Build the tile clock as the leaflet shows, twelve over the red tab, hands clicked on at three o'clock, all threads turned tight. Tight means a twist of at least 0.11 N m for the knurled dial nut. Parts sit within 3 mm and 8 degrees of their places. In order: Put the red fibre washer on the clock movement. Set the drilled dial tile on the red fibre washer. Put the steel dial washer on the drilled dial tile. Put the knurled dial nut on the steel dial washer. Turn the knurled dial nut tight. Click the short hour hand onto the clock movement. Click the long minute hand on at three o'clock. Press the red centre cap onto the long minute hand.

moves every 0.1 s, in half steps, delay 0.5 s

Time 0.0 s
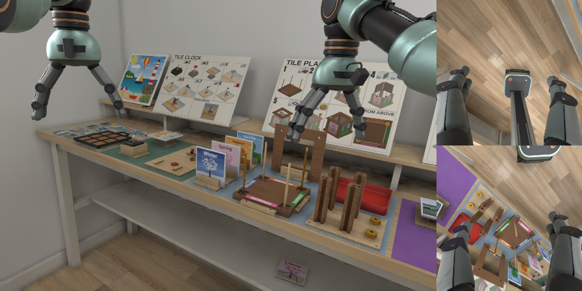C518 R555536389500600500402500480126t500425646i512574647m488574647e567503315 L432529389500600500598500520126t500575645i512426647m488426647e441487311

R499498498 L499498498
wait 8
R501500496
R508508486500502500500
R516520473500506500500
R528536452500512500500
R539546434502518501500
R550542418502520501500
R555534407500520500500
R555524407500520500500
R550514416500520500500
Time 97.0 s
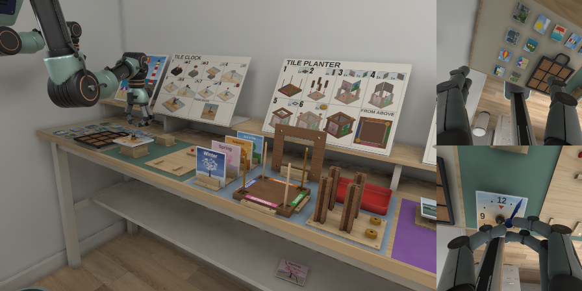C518 R424569515501600501594500465002t500488630i512512631m488501628e404526438 L335540591500600500596500473126t500575645i512426647m488426647e307497518

hold
hold
hold
hold
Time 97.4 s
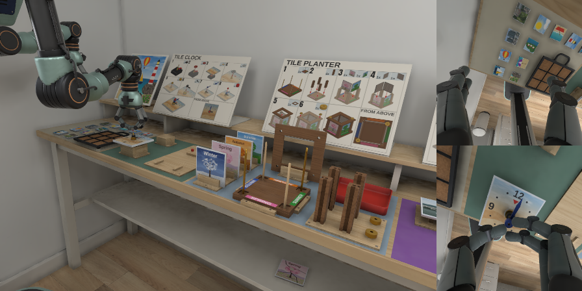C518 R420572514500600500599500487002t500488630i512512631m488501628e399526438 L335540591500600500596500473126t500575645i512426647m488426647e307497518

R502500499
hold
hold
hold
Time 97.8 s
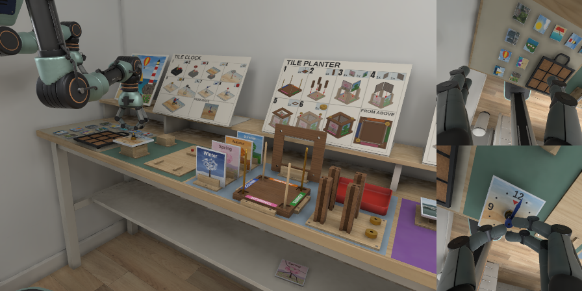C518 R420573514500600500599500487002t500488630i512512631m488501628e399526438 L335540591500600500596500473126t500575645i512426647m488426647e307498518

hold
R499500498502500501500
R499502498
R499504498
hold
R499502498
R499502498
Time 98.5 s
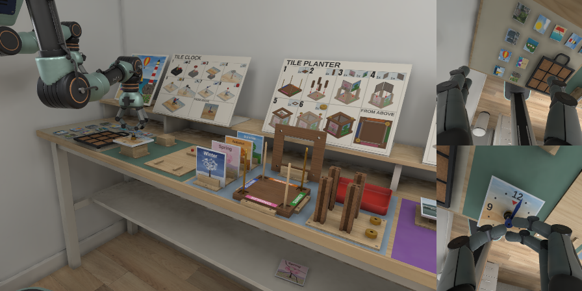C518 R420573514500600500599500487002t500488630i512512631m488501628e400526438 L335540591500600500596500473126t500575645i512426647m488426647e307498518

R499502498
R498502499
R498506499
R500508500
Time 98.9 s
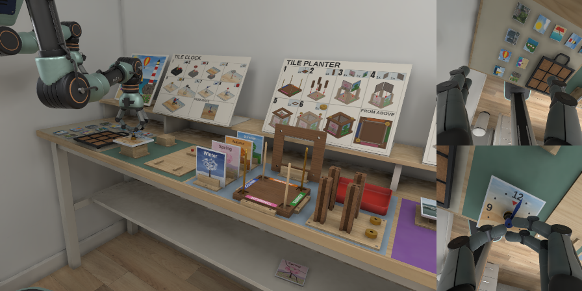C518 R420574514500600501599500487002t500488630i512512631m488501628e400526437 L335540591500600500596500473126t500575645i512426647m488426647e307497518

R501508498
R499506498t500505498i500492496
R499504498
hold
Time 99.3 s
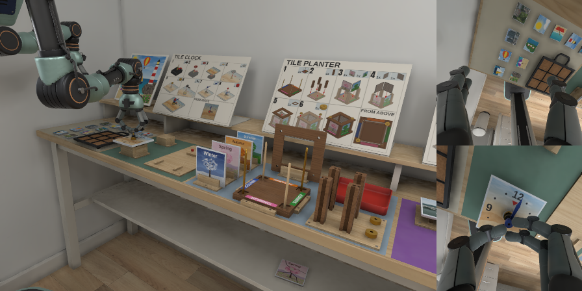C518 R420575514500600501599500487002t500488630i512512631m488501628e400526437 L335540591500600500596500473126t500575645i512426647m488426647e307497518

hold
R501502498
Rt500509494i500489494m500496498
Rt500515490i500485491m500492495
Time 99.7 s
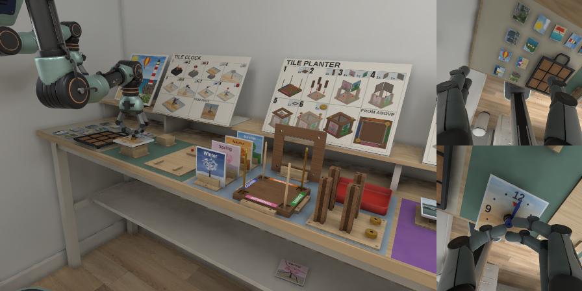C518 R420576514500600501599500487002t500487630i512512631m488501628e400526437 L335540591500600500596500473126t500575645i512426647m488426647e307497518

R499502498t500517488i500483489m500491494
Rt500517488i500482489
R499504498t500517488
R501508498i500481489m500494496
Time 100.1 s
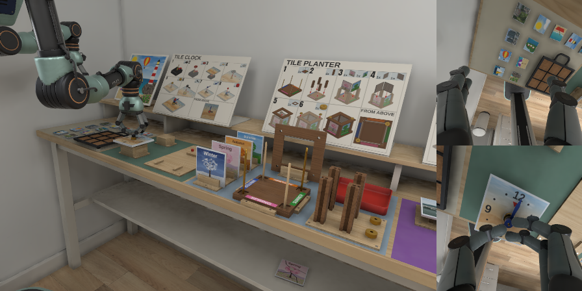C518 R420577514500600501599500487002t500487630i512512631m488501628e400526437 L335540591500600500596500473126t500575645i512426647m488426647e307497518

R501512498
R501516498
R501520498
R501518498
Rt500518488i500482491
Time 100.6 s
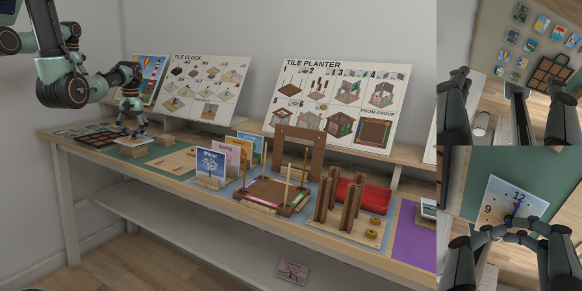C518 R420577514500600501599500487000t500488630i512512631m488497626e400526437 L335540591500600500596500473126t500575645i512426647m488426647e307497518

R501510496
R501504496
R501500496
R501496496
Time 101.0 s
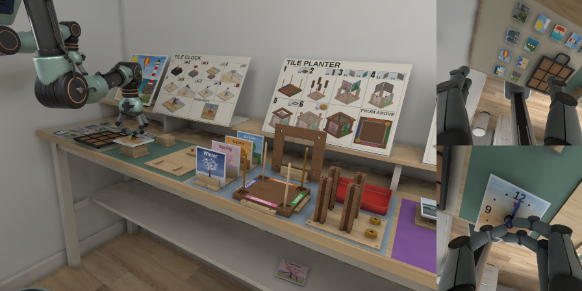C518 R420578514500600502599500487000t500488629i512513630m488496626e400526437 L334540591500600500596500473126t500575645i512426647m488426647e307497518

hold
hold
Rt500518487i500480490m500493495
R501498498
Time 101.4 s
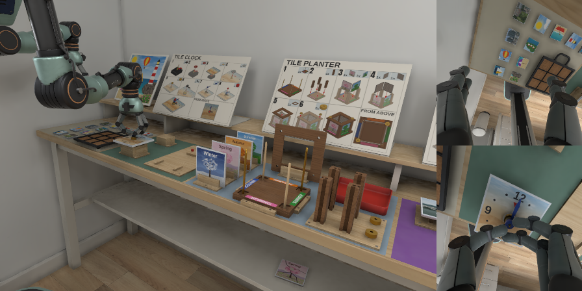C518 R420578514500600501599500487000t500489629i512513630m488496627e399526437 L335540591500600500596500473126t500575645i512426647m488426647e307497518

Rt500514490i500485492m500495496
R501498498t500505497i500495498m500498499
Rt500499500i500501500m500501500
Rt500498500i500503500m500502500
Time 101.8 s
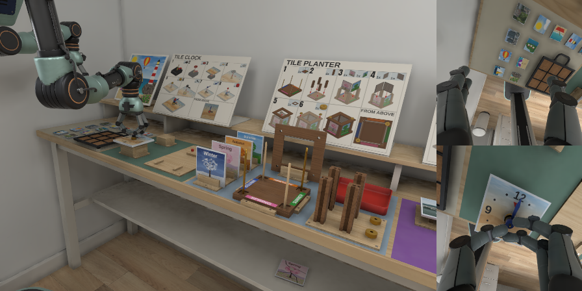C518 R420577514500600501599500487000t500489630i512513631m488496627e399526437 L335540591500600500596500473126t500575645i512426647m488426647e307498518

R501496498t500497499i500504499m500504499
R501484498t500496500i500505500m500505500
R504470499500498500500t500493499i500507499m500517501
R516452502500496500500i500504500m500517503
R531440507500488500500t500497499i500500499
